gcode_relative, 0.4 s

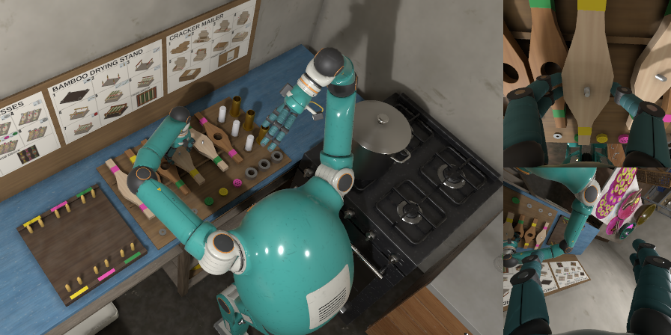R 181 36 636, 0 67 -75, -64 57 51, 126, tips 0 -75 146, 12 74 147, -12 74 147. L 567 52 69, 0 0 -100, 3 -100 0, 64, tips 0 41 146, 12 -41 147, -12 -40 147. Base. Camera -300 628 1600, 36 -42 -83, -61 -78 13

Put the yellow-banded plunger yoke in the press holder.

T2 G91 G1 X-16.0 Y94.0 Z9.1 A0.0 B0.0 C0.0 S49.5
